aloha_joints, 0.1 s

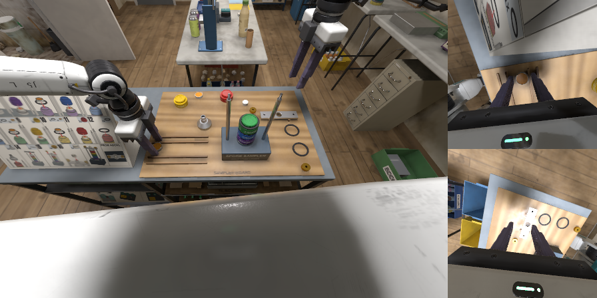R joints 107 39 -108 69 -75 88 -67, 569 -302 162, 0 0 -100, -100 -8 0, 50. L joints 106 42 -124 107 -85 65 -36, 437 207 28, 0 0 -100, 99 -11 0, 49. Torso joints 373. Base. Head -6 60. Camera 136 -7 485, 49 -5 -87, -10 -99 0
[1.846, 0.726, -2.157, 1.868, -1.478, 1.135, -0.621, 0.39, 1.863, 0.683, -1.881, 1.198, -1.316, 1.544, -1.176, 0.39, 0.373, 0.000, 0.000, 0.000, -0.101, 1.051]

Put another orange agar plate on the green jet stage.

[1.846, 0.727, -2.157, 1.870, -1.479, 1.134, -0.620, 0.24, 1.863, 0.682, -1.881, 1.198, -1.316, 1.544, -1.176, 0.39, 0.373, 0.000, 0.000, 0.000, -0.101, 1.050]
